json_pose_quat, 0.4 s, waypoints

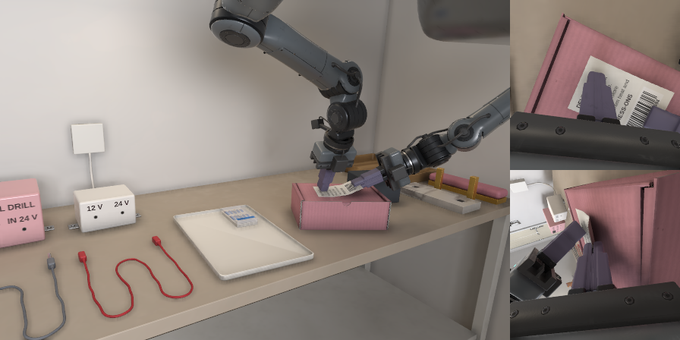R 485 -69 96, 21 88 -43, -10 -42 -90, 0. L 513 15 91, 41 0 -91, 0 -100 0, 0. Base. Camera -339 464 380, 92 -29 -26, -29 -96 3
{"right": {"position": [0.485, -0.069, 0.096], "rotation": [0.529, -0.840, 0.099, -0.065], "gripper": 0.000}, "left": {"position": [0.513, 0.015, 0.091], "rotation": [0.001, 0.978, 0.001, 0.210], "gripper": 0.000}, "base": [0.000, 0.000, 0.000]}

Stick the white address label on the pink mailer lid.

{"right": {"position": [0.485, -0.069, 0.100], "rotation": [0.525, -0.842, 0.105, -0.065], "gripper": 0.014}, "left": {"position": [0.512, 0.014, 0.088], "rotation": [-0.001, 0.978, 0.000, 0.207]}}
